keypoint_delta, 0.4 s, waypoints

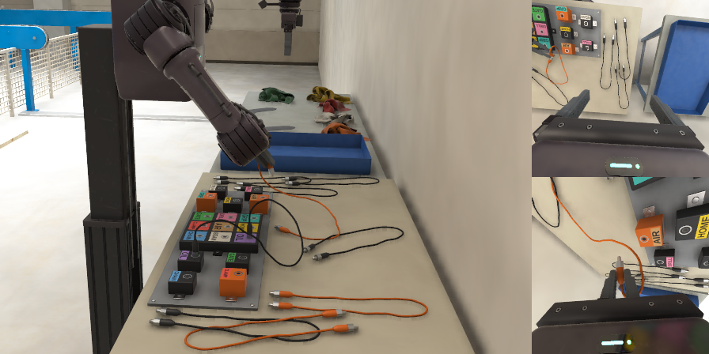R 16 509 1726, 53 74 41, -84 38 38, 14. L 77 216 2051, 0 100 0, 6 0 100, 110. Base. Camera 670, 1 31 95, 100 -2 0

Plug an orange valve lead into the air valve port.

R472523516514491483547470491 L500500500500500501500500501 B500500500
